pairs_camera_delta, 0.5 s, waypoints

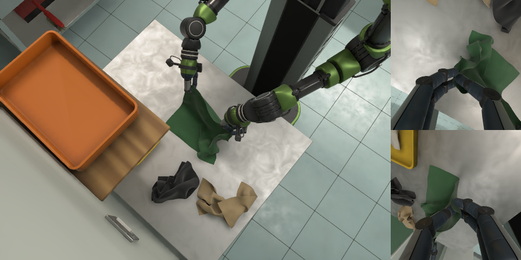R -18 -155 1291, 3 58 81, 24 -79 56, 0, tips 0 -4 145, 12 3 146, -12 5 147. L 135 -1 1249, -6 36 93, -99 -14 -1, 0, tips 0 8 144, 12 -4 146, -12 -3 146. Base. Camera 2141, 0 -28 -96

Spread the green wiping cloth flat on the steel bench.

R: position x=+38 y=-27 z=+67 rotation rx=+1.4 ry=-0.4 rz=-0.8 thumb thumb_x=+0 thumb_y=+26 thumb_z=-16 index index_x=+0 index_y=-19 index_z=-10 middle middle_x=+0 middle_y=-22 middle_z=-12 | L: position x=+37 y=-26 z=+65 rotation rx=+2.0 ry=+1.0 rz=-1.9 thumb thumb_x=+0 thumb_y=-22 thumb_z=-13 index index_x=+0 index_y=+17 index_z=-9 middle middle_x=+0 middle_y=+18 middle_z=-10 | base forward=+0 left=+0 turn_left=+0.0
